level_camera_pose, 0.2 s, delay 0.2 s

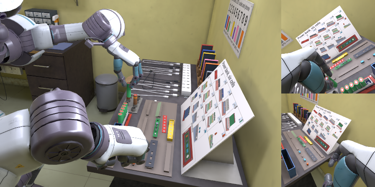R -33 409 369, -12 95 28, 93 1 36, 11, tips 24 36 133, 26 80 135, 9 54 92. L -35 405 783, 5 100 1, -99 4 16, 8, tips 22 -43 153, 29 -72 154, 5 -71 154. Base. Camera 578, 2 50 87, 100 -4 0
R492602342488595528593501536011t500500500i500500500m500500500 L491601446505600501401504516008t500500500i500500500m500500500 B500500500

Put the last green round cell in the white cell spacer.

Rt500499500 L485600425504600499411504545000t502490497i500508497m501502500
